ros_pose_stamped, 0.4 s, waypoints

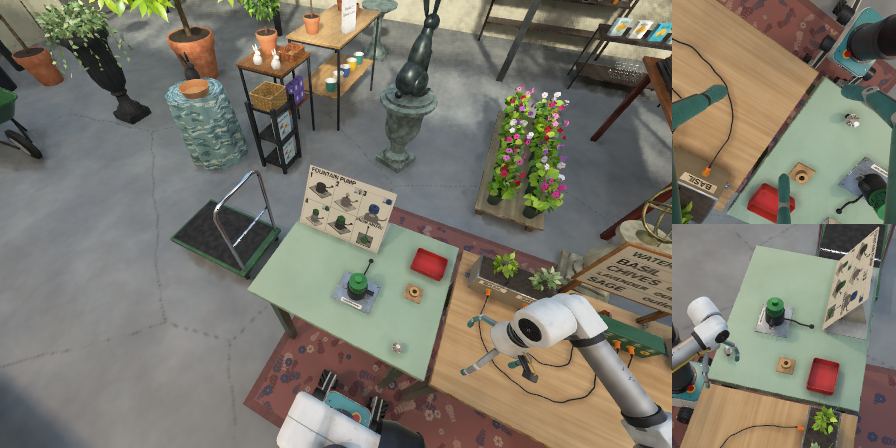R 354 -288 255, 0 0 -100, -3 100 0, 146, tips 0 -79 200, 69 40 200, -69 40 200. Base. Camera 24 19 1107, 54 26 -80, 43 -90 0
pose: {position: {x: 0.3542, y: -0.2883, z: 0.2552}, orientation: {x: -0.016, y: 1.000, z: -0.001, w: 0.001}}
gripper: {position: 0.1458}
thumb: {thumb_x: 0.0000, thumb_y: -0.0791, thumb_z: 0.1998}
index: {index_x: 0.0688, index_y: 0.0396, index_z: 0.1999}
middle: {middle_x: -0.0688, middle_y: 0.0396, middle_z: 0.1999}
base: {forward: 0.0000, left: 0.0000, turn_left: 0.000}

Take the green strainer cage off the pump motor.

pose: {position: {x: 0.3829, y: -0.1836, z: 0.2344}, orientation: {x: 0.000, y: 1.000, z: 0.000, w: 0.001}}
gripper: {position: 0.1129}
thumb: {thumb_x: 0.0000, thumb_y: -0.0608, thumb_z: 0.1998}
index: {index_x: 0.0536, index_y: 0.0304, index_z: 0.1998}
middle: {middle_x: -0.0535, middle_y: 0.0304, middle_z: 0.1998}
base: {forward: 0.0005, left: -0.0005, turn_left: 0.000}
